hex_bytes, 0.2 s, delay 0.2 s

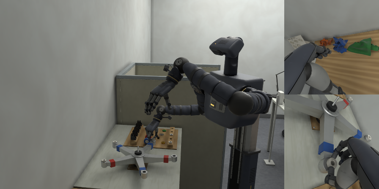R 76 833 1849, 2 100 0, -73 1 -68, 10, tips 16 30 106, 18 64 108, 6 45 63, -10 43 56, -22 42 51. L 74 392 1204, 0 100 0, 90 0 43, 96, tips 15 12 123, 21 -106 124, 4 -106 125, -13 -107 122, -28 -104 102. Base. Camera 1672, 0 26 97, 100 0 0

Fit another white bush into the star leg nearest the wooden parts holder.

80A7FC8087568D77EBFFF800800800800800800800800800800800800800800800800800800800800800000800800800800800800800800800800800800800800800800800800
